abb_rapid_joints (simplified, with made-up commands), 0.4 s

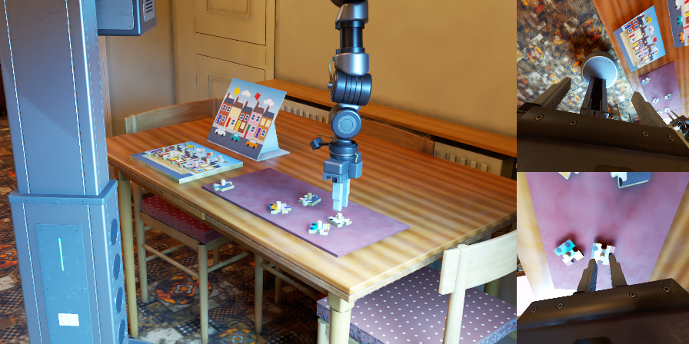R joints 12 83 -120 90 17 -6 -148, -1 -632 834, 0 0 -100, 86 -51 0, 22. L joints 122 2 -94 132 -66 22 -137, 315 27 1257, 0 0 -100, 0 -100 0, 110. Torso joints 930. Base. Camera -1392 -494 1420, 94 4 -34, 5 -100 1
T_ROB_R: MoveAbsJ [12.1,83.4,-119.7,90.0,17.3,-6.5,-147.6], v10, fine, tool0;
T_ROB_R: g_MoveTo 22.0;
T_ROB_L: MoveAbsJ [121.7,2.5,-93.6,132.0,-66.2,21.7,-136.8], v10, fine, tool0;
T_ROB_L: g_MoveTo 110.0;
Set_torso [929.7];
Set_base [0.0,0.0,0.0];

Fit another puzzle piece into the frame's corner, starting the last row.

T_ROB_R: MoveAbsJ [14.4,78.4,-124.9,84.7,19.6,-6.4,-144.3], v80, fine, tool0;
T_ROB_L: MoveAbsJ [121.6,2.5,-93.6,132.2,-66.2,21.5,-136.7], v10, fine, tool0;
Set_torso [930.8];
Set_base [0.0,-0.2,0.0];
